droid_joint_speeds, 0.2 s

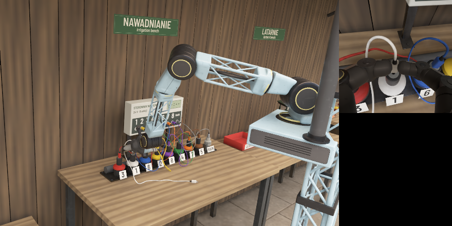R joints -35 75 -22 96 56 -36 92, 873 69 153, 76 -41 -51, -46 -89 3, 7, tips 0 -17 157, 30 126 155, 0 13 159, -30 126 155. Torso joints 776. Camera -219 1374 868, 53 -80 -28, -82 -57 8

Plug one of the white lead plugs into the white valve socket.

[0.01, 0.03, 0.01, -0.03, 0.00, -0.01, 0.00, 1.00, 0.000, 0.000, 0.000, 0.000, 0.000, 0.000, 0.000, 0.000, 0.000, 0.000, 0.000, 0.000, 0.000]
